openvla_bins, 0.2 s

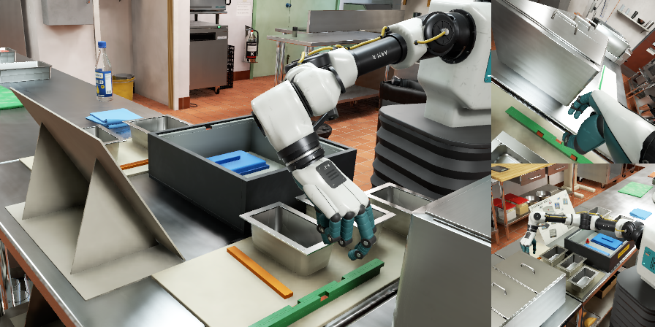R 148 121 753, 7 89 45, 72 27 -64, 34, tips 14 22 124, 24 71 125, 7 72 125, -10 40 66, -22 39 59. Base. Camera 1395, 4 -94 -35

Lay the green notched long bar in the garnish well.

118 153 140 132 139 127 92 128 128 128 128 128 128 128 128 128 128 128 128 128 128 128 128 128 128
